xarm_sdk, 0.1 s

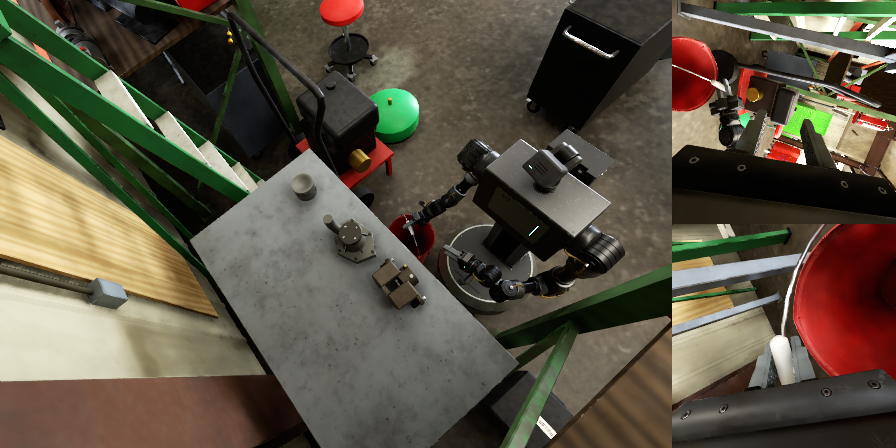R 274 -410 516, 76 -30 -57, -54 21 -82, 19. L 307 -116 831, 14 -96 -25, 4 -25 97, 45. Camera 792 135 2392, -11 -40 -91, -77 61 -18
right.set_servo_cartesian([274.2, -410.2, 515.8, -125.1, -0.2, -111.5])
right.set_gripper_position(148)
left.set_servo_cartesian([306.8, -116.5, 831.2, 104.7, -0.1, 8.5])
left.set_gripper_position(348)

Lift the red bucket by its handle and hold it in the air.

right.set_servo_cartesian([274.2, -410.3, 541.7, -125.1, 0.0, -111.5])
right.set_gripper_position(0)
left.set_servo_cartesian([306.8, -116.6, 856.1, 104.7, -0.1, 8.5])
